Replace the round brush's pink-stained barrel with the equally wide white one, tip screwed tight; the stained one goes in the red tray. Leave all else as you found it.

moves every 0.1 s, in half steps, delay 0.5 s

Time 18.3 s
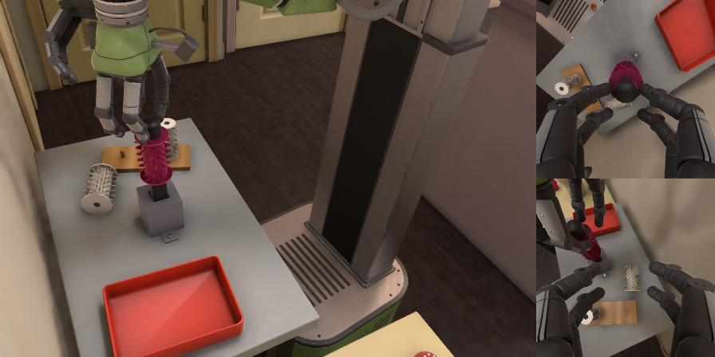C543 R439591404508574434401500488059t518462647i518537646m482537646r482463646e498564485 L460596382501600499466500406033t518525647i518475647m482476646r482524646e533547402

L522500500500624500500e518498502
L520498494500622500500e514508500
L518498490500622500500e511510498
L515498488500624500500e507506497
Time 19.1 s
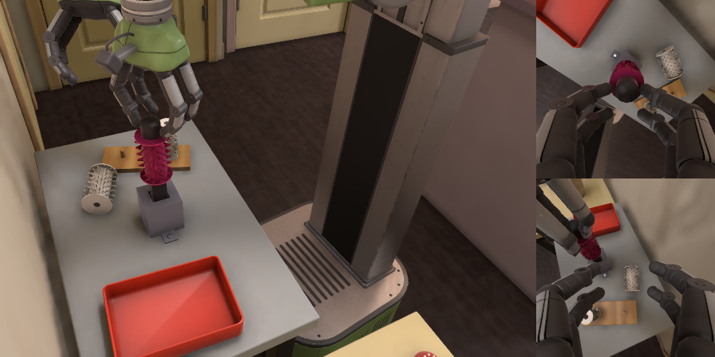C543 R439591404508574434401500489059t518462647i518537646m482537646r482463646e498564485 L467595384500600500416500554033t518525647i518475647m482476646r482524646e540543405

L502500501t500500499i500501500m500505500r500495500
Lt500496499i500505498m500504499r500496499
Lt500490496i500515494m500512495r500488495
Lt500483493i500523490m500519491r500481491
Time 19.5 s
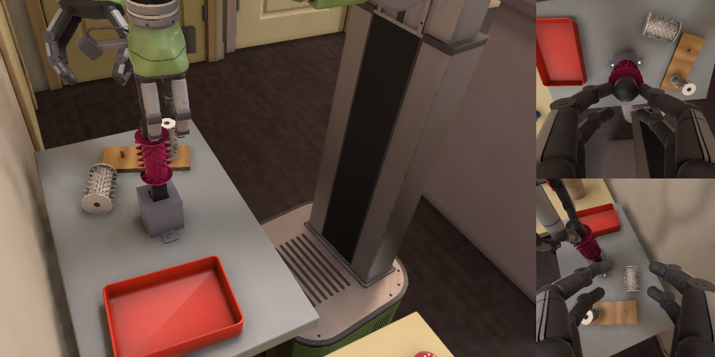C543 R439591404508574434401500488059t518462647i518537646m482537646r482463646e498564484 L468595382500600500467500594027t518521647i518478647m482478646r482521646e542543404

L502500501500492500500t500482492i500525489m500519491r500481491
L497498508500450500500t500482493i500526490m500512495r500488495
L494498513500404500500
L490498512500382500500
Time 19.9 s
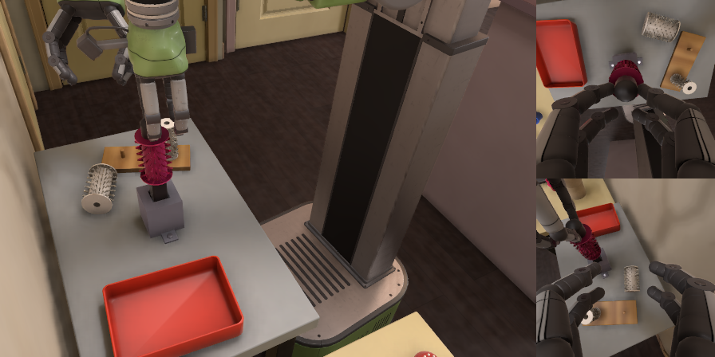C543 R439591404508574434401500488059t518462647i518537646m482537646r482463646e498564485 L468595382500600500467500594025t518521647i518479647m482484646r482516646e542543404

L486498510500378500500
L486498507500376500500
L483498504500376500500
L484498499499376502500
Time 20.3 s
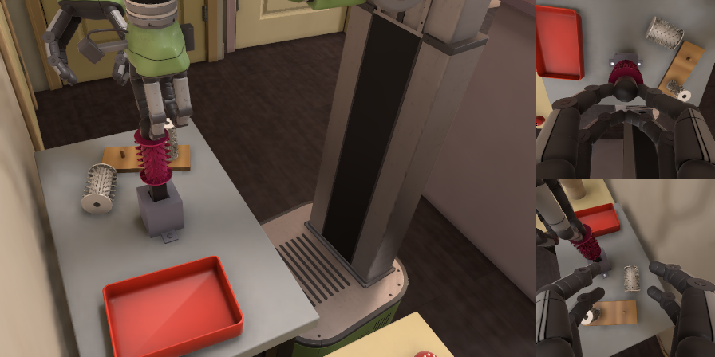C543 R439591404508574434401500489059t518462647i518537646m482537646r482463646e498564485 L468595383500600500446500584023t518519646i518480646m482494642r482506642e541544404

L484498495499376502500
L487498491500376500500
L489498488500376500500
L493500486500376500500
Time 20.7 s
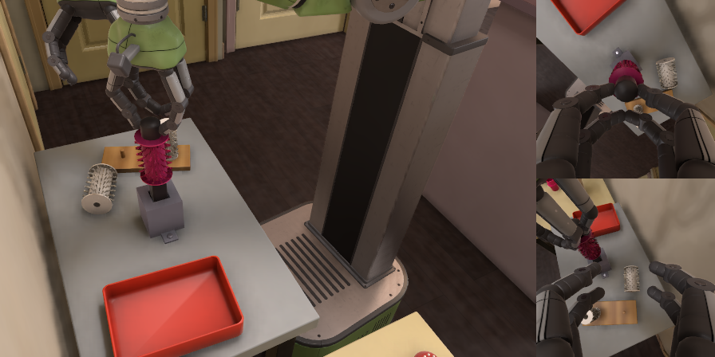C543 R439591404508574434401500489059t518462647i518537646m482537646r482463646e498564485 L465595385500600500401500511023t518519646i518481646m482494642r482506642e538548404

L496500483500376500500
L499498483500376500500
L504498483500378500500
L508498484500378500500
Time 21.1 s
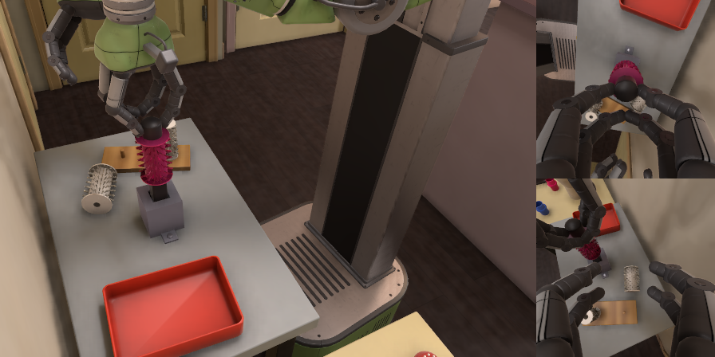C543 R439591404508574434401500489059t518462647i518537646m482537646r482463646e498564485 L461595383500600500430500429023t518519646i518481646m482494642r482506642e534552403

L511498483500376500500
L516498486500376500500
L518498490500376500500
L519498493498378499500
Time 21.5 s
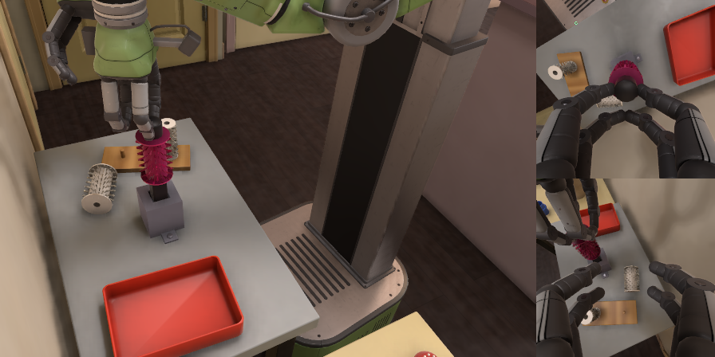C543 R439591404508574434401500489059t518462647i518537646m482537646r482463646e498564485 L460595379500600500523500403023t518519646i518481646m482494642r482506642e530556401

L520498499498378499500
L522498502500376500500
L520498506500376500500
L518498509500378500500
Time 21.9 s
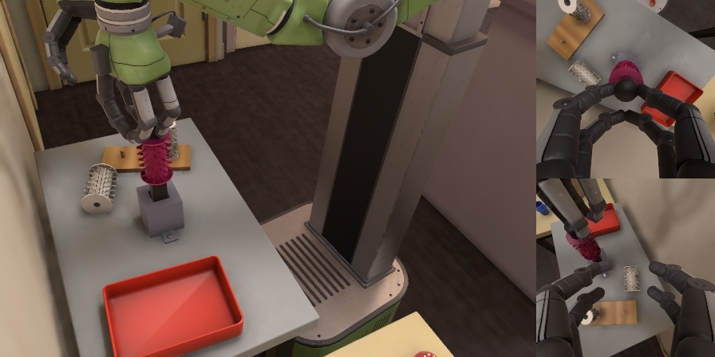C543 R439591404508574434401500489059t518462647i518537646m482537646r482463646e498564485 L462595376500600501591500458023t518519646i518481646m482494642r482506642e531560399

L516498512500378500500
L513498518500376500500
L510498518500384500500
L504498512500426500500
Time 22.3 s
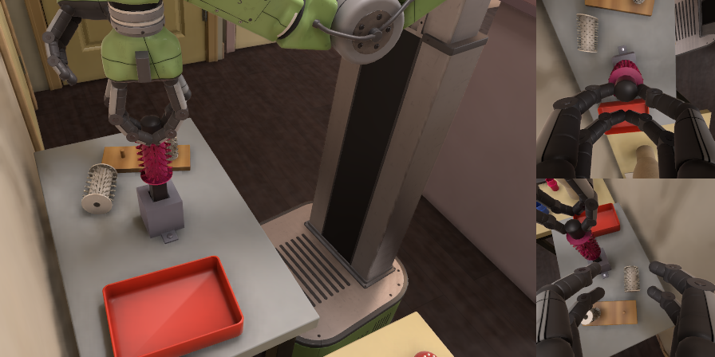C543 R439591404508574434401500488059t518462647i518537646m482537646r482463646e498564485 L466595376500600500594500535023t518519646i518481646m482494642r482506642e533561400

L502498504
L502500501502496501500t500484494i499522491m500507497r500493497
Lt500487496i499518493m500503499r500497499
L503498499500500500500t500492498i499512496m500498501r500502501
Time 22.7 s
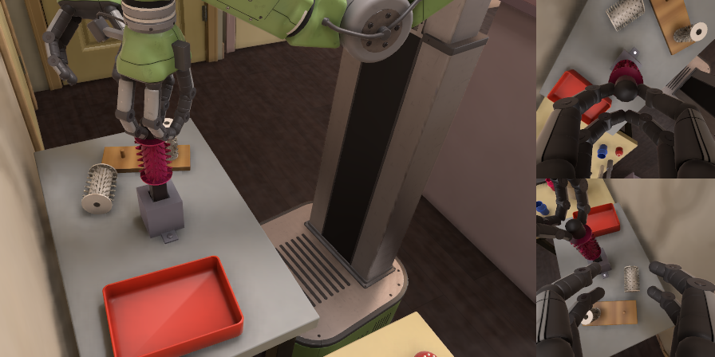C543 R439591404508574434401500488059t518462647i518537646m482537646r482463646e498564485 L468595379500600500532500595023t518519646i518481646m482494642r482506642e536561402

Li499512496
Lt501491497i499512496
Lt500493498i499509497
Lt500497499i500503499
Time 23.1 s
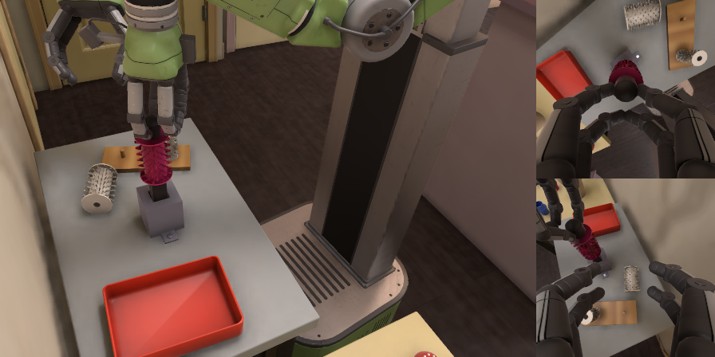C543 R439591404508574434401500488059t518462647i518537646m482537646r482463646e498564485 L469595380500600500510500599023t518519646i518480646m482494642r482506642e537561402

L502500501t500501500i500499500
Li500499500m500499500r500501500
Lt500502500i500499500m500498500r500502500
Lt500503500i500498500m500497500r500503500
Lt500505500i500495500m500492501r500508501
Lt500503500m500488503r500512503
Lt500501500i500498500m500488503r500512503
Lt500499500r500509502
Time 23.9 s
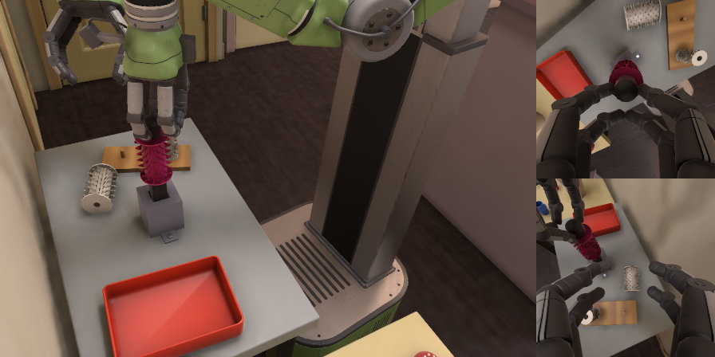C543 R439591404508574434401500488059t518462647i518537646m482537646r482463646e498564485 L469595380500600500510500599027t518522647i518479647m482492643r482508643e537561402

L503498499500508500500i500501500m500495501r500505501
L500498493500550500500
L497498486500594500500
L493498486500618500500
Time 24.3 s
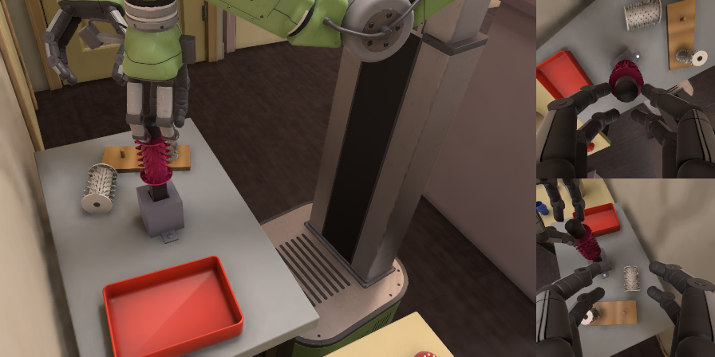C543 R439591404508574434401500488059t518462647i518537646m482537646r482463646e498564485 L468595380500600500510500599036t518526647i518474647m482483645r482517645e537561402

L491500487500624500500
L488500490500624500500
L485498493500622500500
L484498499500622500500
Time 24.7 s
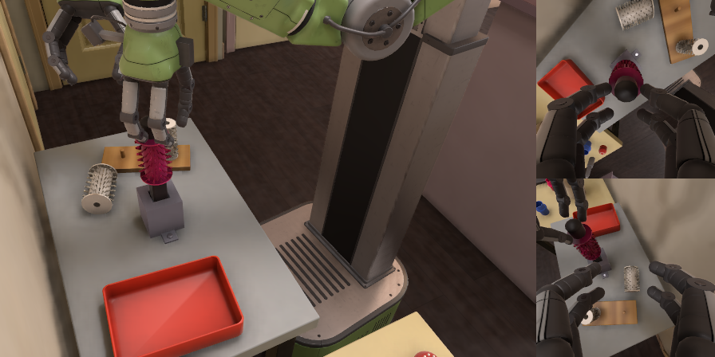C543 R439591404508574434401500488059t518462647i518537646m482537646r482463646e498564485 L468595379500600500534500594034t518525647i518475647m482476646r482524646e537560402

L483498504502624501500
L484498506502624501500
L485498509499622502500
L490498512499622502500
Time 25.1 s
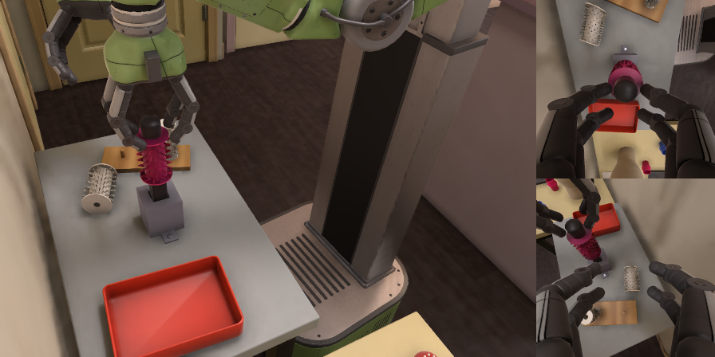C543 R439591404508574434401500489059t518462647i518537646m482537646r482463646e498564485 L465595376501600500598499522034t518525647i518475647m482476646r482524646e535555400

L492498516500624500500
L495498518500624500500
L500500519500622500500
L504500519500622500500
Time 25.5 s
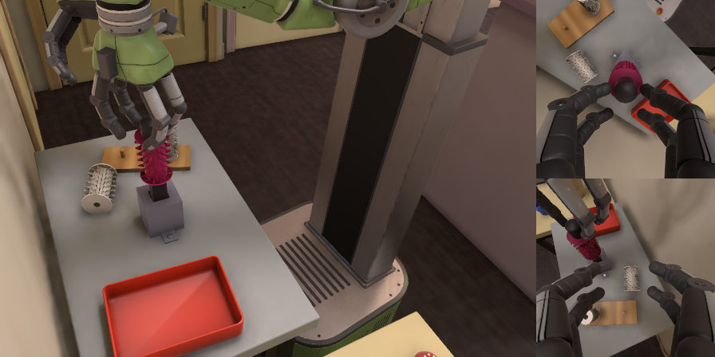C543 R439591404508574434401500489059t518462647i518537646m482537646r482463646e498564485 L462595377501600501584500446034t518525647i518475647m482476646r482524646e533552400

L507498519500624500500
L511498516502624501500
L515498514502624501500
L517498511500622500500
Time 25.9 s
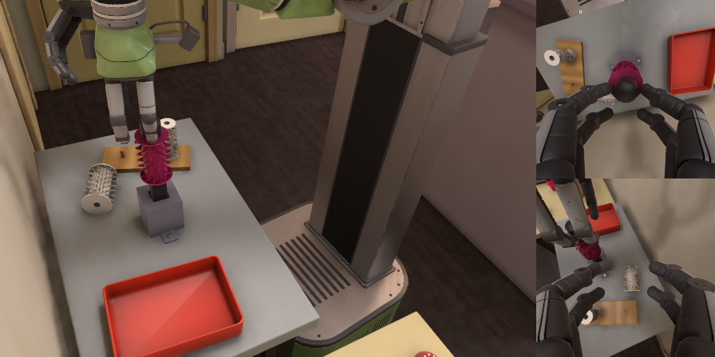C543 R439591404508574434401500488059t518462647i518537646m482537646r482463646e498564485 L460595381501600500499500400034t518525647i518475647m482476646r482524646e532547402

L519498507500622500500
L521500504500624500500
L522500500500624500500e518500502
L520498494500622500500e514510500
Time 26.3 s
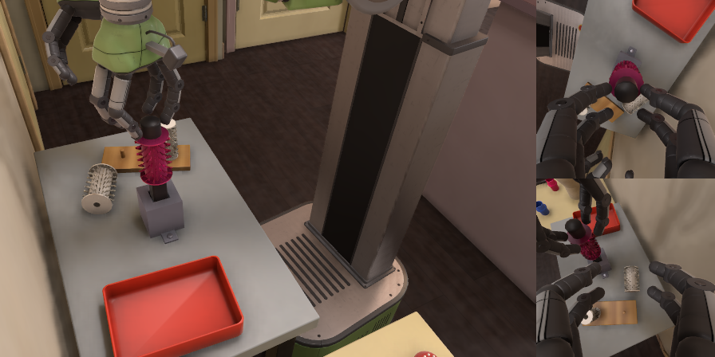C543 R439591404508574434401500488059t518462647i518537646m482537646r482463646e498564485 L461595384500600500428500430034t518525647i518475647m482476646r482524646e534545403

Re500496500 L518498490500622500500e511514498
L515498488500624500500e508508498
L513500487500616500500t500496499i500503499m500502500r500498500e507502497
L508500491500574500500t500494500i500505500m500504501r500496501
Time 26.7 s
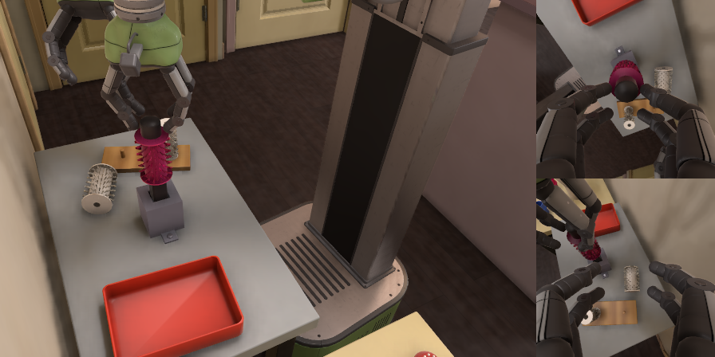C543 R439591404508574434401500488059t518462647i518537646m482537646r482463646e498564484 L465595385500600500403500524034t518525647i518475647m482476646r482524646e539542405

L505498496500528500500t500494500i500505500m500504500r500496500
Lt500495500i500504500m500505500r500495500
L502500501t500500499i500500499m500506500r500495500
Lt500493497i500510497m500509497r500491497
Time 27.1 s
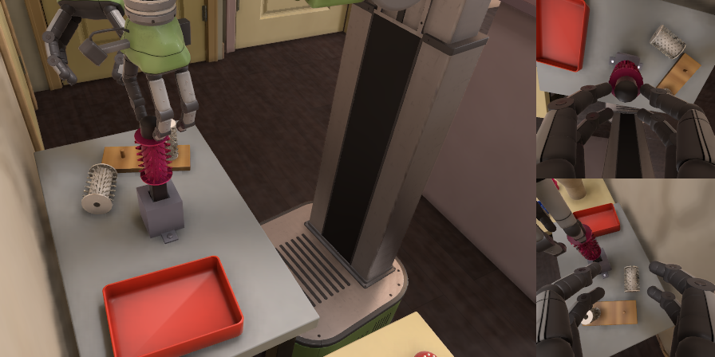C543 R439591404508574434401500488059t518462647i518537646m482537646r482463646e498564485 L468595383500600500447500585034t518525647i518475647m482476646r482524646e541544404

Lt500486495i500519493m500516493r500484493
Lt500482493i500526490m500521490r500479490
L502498501500492500500m500515493r500485493
L497498508500450500500t500482493i500526489m500511495r500489495
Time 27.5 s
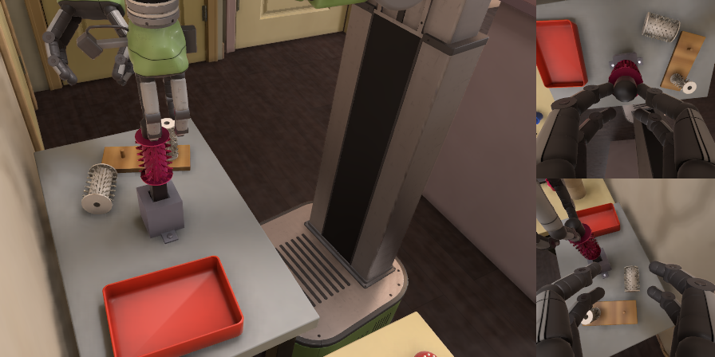C543 R439591404508574434401500488059t518462647i518537646m482537646r482463646e498563485 L468595382500600500467500595026t518520647i518478647m482481647r482519647e542543404

L494498513500404500500
L490498515500382500500
L488498511500378500500
L484498506500376500500
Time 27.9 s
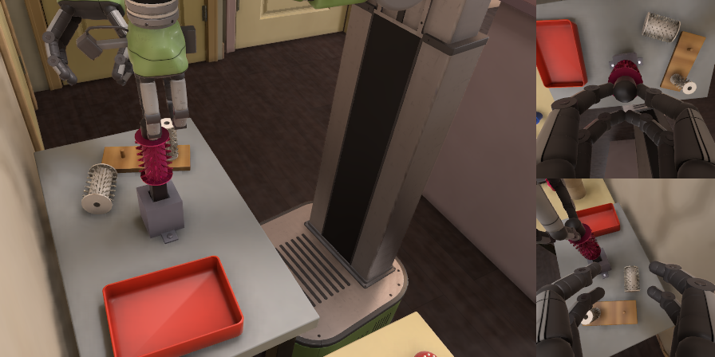C543 R439591404508574434401500488059t518462647i518537646m482537646r482463646e498563485 L468595382500600500467500594023t518518646i518480646m482494641r482506641e542543404

L483498504500376500500
L484498499499376502500
L484498495499376502500
L487498491500376500500
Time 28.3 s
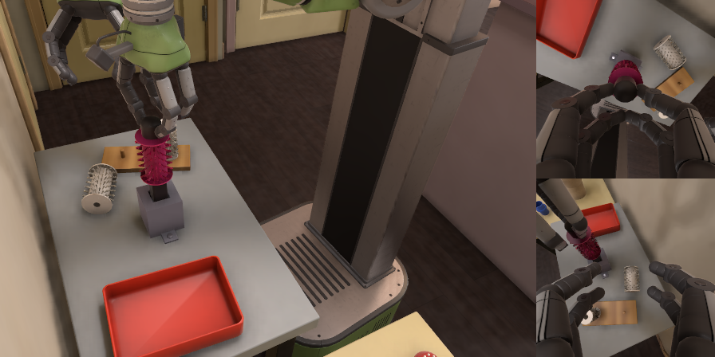C543 R439591404508574434401500489059t518462647i518537646m482537646r482463646e498563485 L466595384500600500415500553023t518518646i518480646m482494642r482506642e540546404

L489498488500376500500
L493498486500376500500
L496498483500376500500
L499498483500376500500
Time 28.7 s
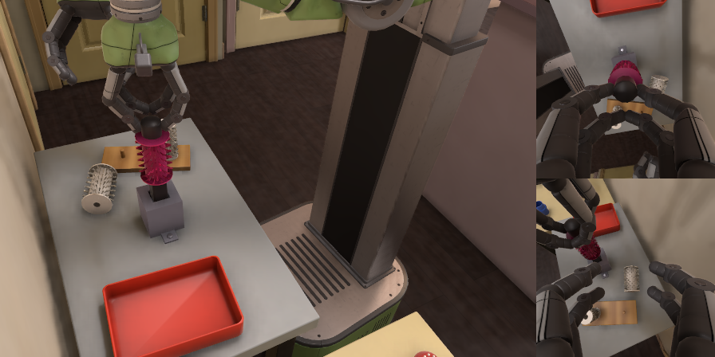C543 R439591404508574434401500489059t518462647i518537646m482537646r482463646e498563485 L463595385500600500406500466023t518518646i518480646m482494642r482506642e536550404

L504498483500378500500e492506490
L508498484500378500500e498500492
L512498484500376500500e503500492
Re498502499 L516498486500376500500e508496495
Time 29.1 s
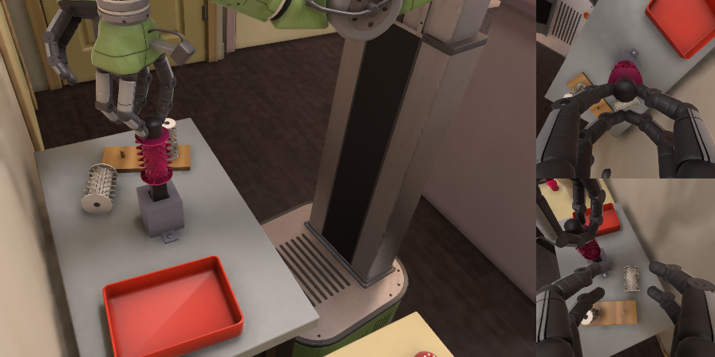C543 R439591404508574434401500489059t518462647i518537646m482537646r482463646e498563485 L460595381500600500479500402023t518518646i518480646m482494642r482506642e531554402

L518498490500376500500e508498498
L519498493500376500500
L520498499500376500500
L519496503500378500500
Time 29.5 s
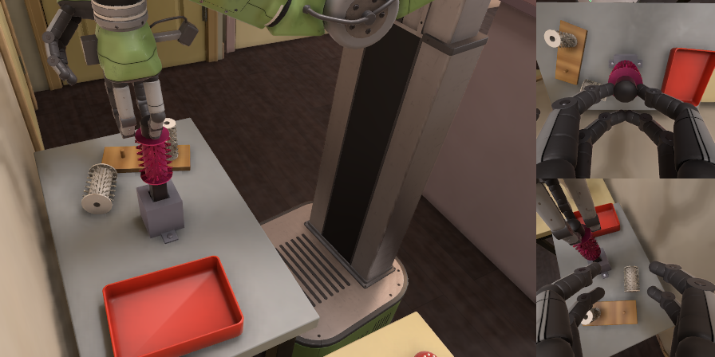C543 R439591404508574434401500489059t518462647i518537646m482537646r482463646e498563485 L460595378500600500554500416023t518518646i518480646m482494642r482506642e531555400

L520496506500378500500
L518494509500376500500
L516494512500376500500
L514494516500378500500
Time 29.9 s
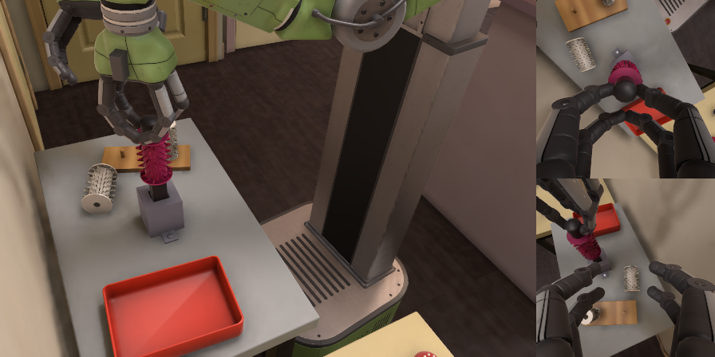C543 R439591404508574434401500488059t518462647i518537646m482537646r482463646e498564485 L464595376500600500600500491023t518518646i518480646m482494642r482506642e533556400

L510494518500386500500
L504494512500426500500
L502496504
hold
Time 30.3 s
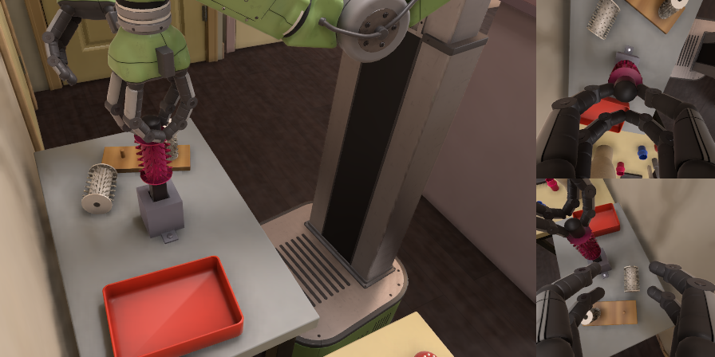C543 R439591404508574434401500488059t518462647i518537646m482537646r482463646e498564485 L468595378500600500561500579023t518518646i518480646m482494642r482506642e536560401

hold
hold
L503500499
L503506499500498500500t500486495i500520493m500508497r500492497
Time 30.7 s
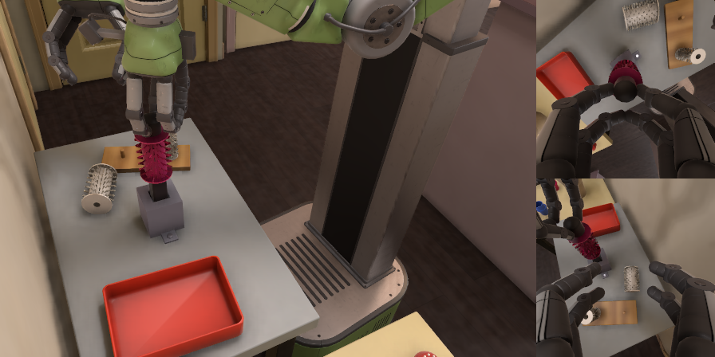C543 R439591404508574434401500488059t518462647i518537646m482537646r482463646e498564485 L469594380500600500511500599023t518518646i518480646m482494642r482506642e537559402

Lt500495498i500507498m500503499r500497499
Lt500501500i500499500m500499500r500501500
L502498501t500501500i500499500
Lt500502500i500498500m500498500r500502500
Lt500502500i500498500m500498500r500502500
Lt500505500i500495500m500492501r500508501
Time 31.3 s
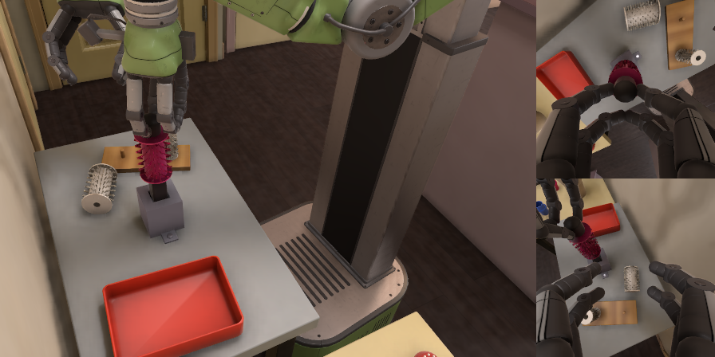C543 R439591404508574434401500488059t518462647i518537646m482537646r482463646e498564485 L469594380500600500510500599023t518518646i518480646m482494642r482506642e537560402

Li500496500m500488503r500512503
Lt500502500i500499500m500487503r500512503
Li500501500m500490503r500509503
L503498499500508500500r500506502
L500498493500550500500m500497501
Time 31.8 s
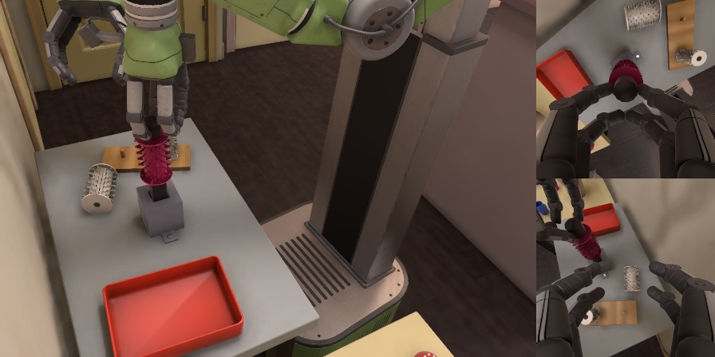C543 R439591404508574434401500488059t518462647i518537646m482537646r482463646e498564485 L469595380500600500510500599029t518522647i518477647m482491642r482509642e537560402

L497500486500596500500
L493500486500618500500m500499500r500501500
L490498486500622500500r500501500
L488498490502622501500
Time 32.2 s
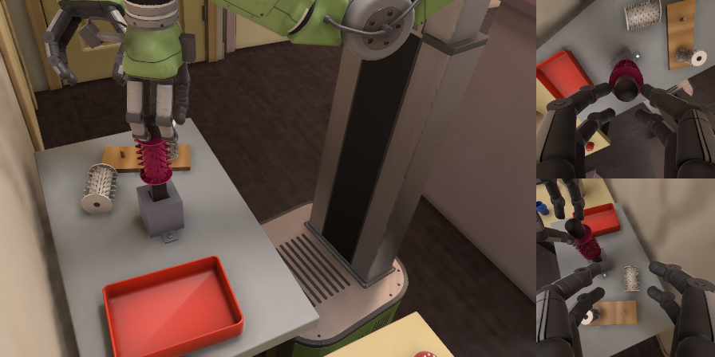C543 R439591404508574434401500488059t518462647i518537646m482537646r482463646e498564485 L469595380500600500512500599034t518525647i518475647m482477646r482522646e537560402

L485498493502624501500
L484498499499624502500
L483498504499622502500
L484500506500622500500
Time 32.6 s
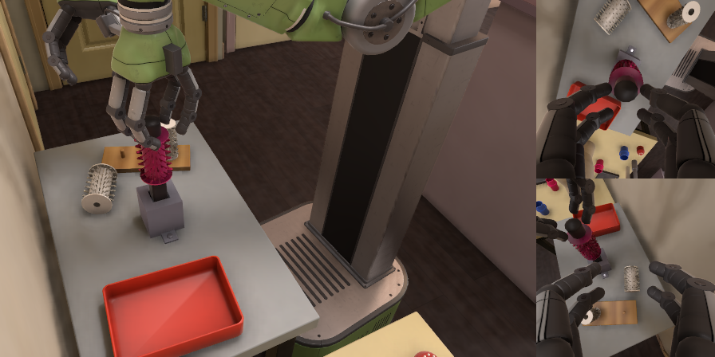C543 R439591404508574434401500488059t518462647i518537646m482537646r482463646e498564485 L467595377500600500571500571034t518525647i518475647m482476646r482524647e536558401

L486498510500624500500
L489498514500624500500
L492498516500622500500
L495498518500622500500
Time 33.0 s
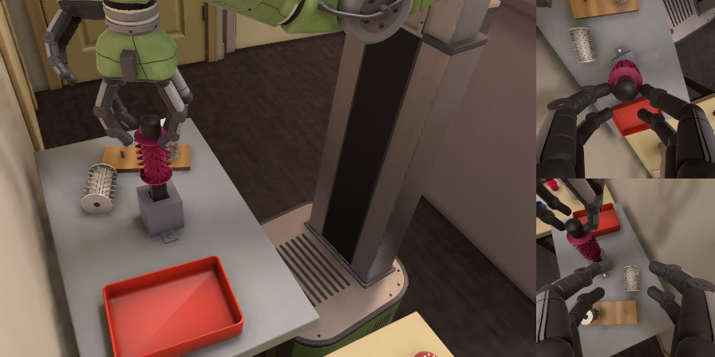C543 R439591404508574434401500489059t518462647i518537646m482537646r482463646e498564485 L464595376500600500599500488034t518525647i518475647m482476646r482524647e534553400

L500498519500622500500
L503498518502624501500
L508498517502624501500
L513500518500622500500
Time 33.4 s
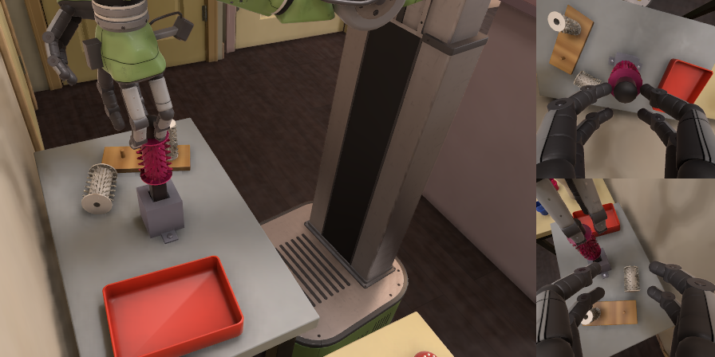C543 R439591404508574434401500489059t518462647i518537646m482537646r482463646e498564485 L460595378501600500553500415034t518525647i518475647m482476646r482524647e532549401

L515500514499622502500
L517498511500622500500
L519498507500622500500
L519498503500624500500e517498504
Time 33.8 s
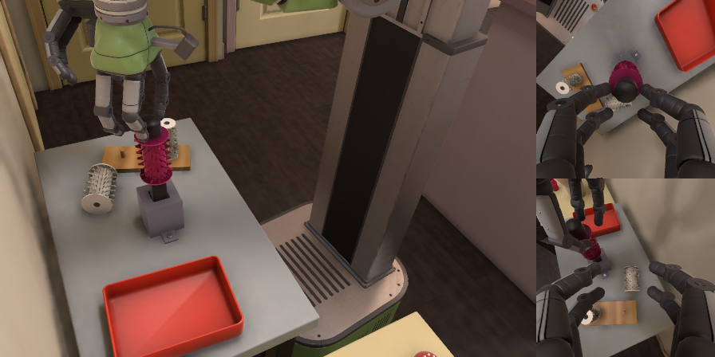C543 R439591404508574434401500488059t518462647i518537646m482537646r482463646e498564485 L460595382500600500456500410034t518525647i518475647m482476646r482524647e533545403

L521500501500616500500t500497500i500503500m500502500r500497500e515506503
L513498499500574500500t500494500i500505500m500504500r500495500e509506501
Li500505500m500504500r500495500
Lt500494500i500505500m500504500r500495500
